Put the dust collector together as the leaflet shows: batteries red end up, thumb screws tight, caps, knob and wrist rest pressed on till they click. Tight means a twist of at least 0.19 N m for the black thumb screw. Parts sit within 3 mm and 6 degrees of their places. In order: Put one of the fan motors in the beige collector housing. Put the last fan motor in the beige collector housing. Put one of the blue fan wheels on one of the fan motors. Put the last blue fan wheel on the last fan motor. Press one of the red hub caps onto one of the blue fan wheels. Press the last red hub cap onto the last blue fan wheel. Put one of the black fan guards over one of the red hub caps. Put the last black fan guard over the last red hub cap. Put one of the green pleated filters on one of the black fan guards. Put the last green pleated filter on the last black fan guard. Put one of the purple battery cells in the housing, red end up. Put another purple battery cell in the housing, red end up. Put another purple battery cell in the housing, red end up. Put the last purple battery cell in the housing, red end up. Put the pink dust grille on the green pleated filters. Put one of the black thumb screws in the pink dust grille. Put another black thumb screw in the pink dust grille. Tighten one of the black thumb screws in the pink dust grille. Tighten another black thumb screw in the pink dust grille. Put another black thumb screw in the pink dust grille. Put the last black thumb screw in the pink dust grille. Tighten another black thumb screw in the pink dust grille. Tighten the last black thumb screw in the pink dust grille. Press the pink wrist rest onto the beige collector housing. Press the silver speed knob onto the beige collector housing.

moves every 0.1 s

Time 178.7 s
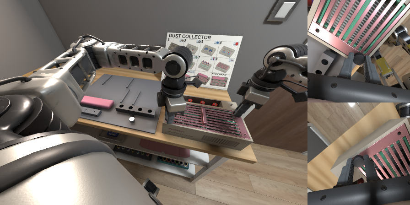C543 R582579319500600500431500427023e599526249 L512579312500600500505500400023e446530340 E537544

R499500500500534500500 L500500500500534500500
R499500500500513500500 L500500500500513500500
hold
hold
R499500500500477500510 L500500500500479500510
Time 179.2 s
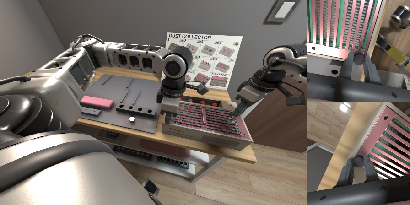C543 R582579319500600500413500451023e599525249 L512579312500600500474500403023e446529340 E537544

R499500500500454500508 L500500500500458500508
R499500500500443500500 L500500500500449500500
R501500500500443500500 L500500500500449500500
R501500500500444500500 L500500500500449500500e500498501
R500500500500444500500 L500500500500448500500
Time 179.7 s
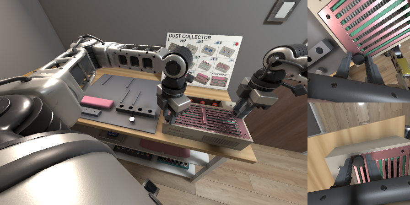C543 R582579319500600500488500401031e599526249 L512579312500600500556500417031e446529340 E537544

R500500500500443500500 L500500500500448500500
R500500500500443500500 L500500500500449500500
R500500500500444500500 L500500500500449500500e501497500
R500500500500444500500 L500500500500448500500
R500500500500443500500 L500500500500448500500
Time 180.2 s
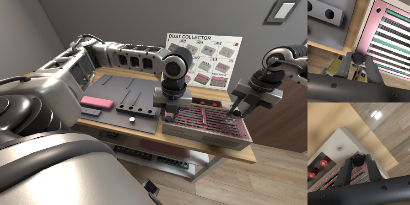C543 R582580319500600500579500439031e599527249 L512580312500600500600500497031e446529340 E537544

R500501500499443500500 L500500500500449500500
R500500500500443500500e499500502 L500500500500449500500e500497500
R500500500500444500500 L500500500500449500500
R501499499500444500500 L500499500500448500500
R500499500500443500500 L500499500500448500500
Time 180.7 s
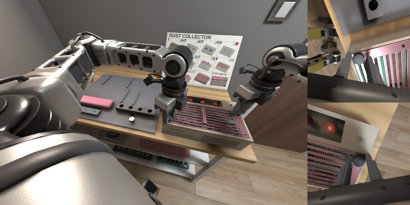C543 R582579319500600500593500537031e599526249 L512579312500600500561500579031e446528340 E537544

R500500500500443501500 L500500500500449500500
R500501500500444501500 L500501500500449500500e500498500
R500500500500444500500 L500501500500449500500
R500500500500443500500 L500500500500448500500
R500501500500443500500 L500500500500448500500e500498500
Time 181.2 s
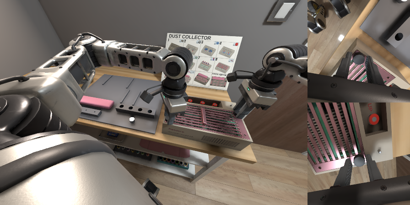C543 R582579319500600500515500599031e599527249 L512580312500600500472500596031e446528340 E537544

R500500500500444500500 L500500500500449500500
R500500500500444500500 L500500500500449500500
R500500500500447500500 L500500500500452499500
R500500500500466500500 L500500500500469499500
R500500500500487500500
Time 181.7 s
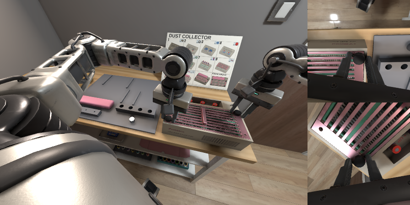C543 R582579319500600500432500573031e599527249 L512579312500600500410500544031e446528340 E537544

hold
hold
R500500500500525500486 L500500500500522500486e502497499
R500500500500549500500 L500500500500544501500
R501500500499559500500 L500500500500554500500
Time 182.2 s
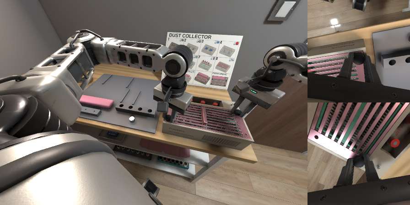C543 R582578319500600500458500591023e599526249 L512579312500600500427500568023e446526340 E537544

R501500500500560500500 L500500500500554500500
R501500500500561499492 L500500500500554500492e500499500
R501500499499560499500 L500500500500555501500
R501500499500560500500 L500500500500555500500
R501500499500560500500 L500500500500554500500
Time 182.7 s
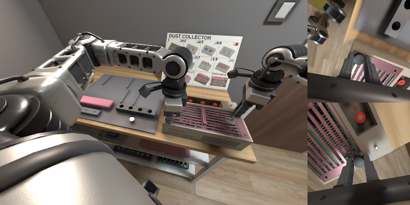C543 R582579319500600500562500579023e599527249 L512580312500600500518500598023e446528340 E537544

R500500499499560500500 L500500500500554500500
R500500499499560500500 L500500500500555500500e500500500
R500500498499560500500 L500500500500555500500
R500500498499560500500 L500500500500554500500
R500500498499560500500 L500500500501554500500
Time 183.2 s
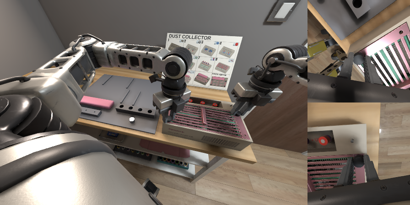C543 R582580319500600500598500481023e599527249 L512580312500600500592500539023e446529340 E537544

R499500498499560500500 L500500500501554500500e501500501
R499500498499561500500 L500500500500555500500
R499500499500561500500 L500500500500555500500
R500500500500561500500 L500500500500555500500
R501500500500562500500 L500500500500555500500e500499500
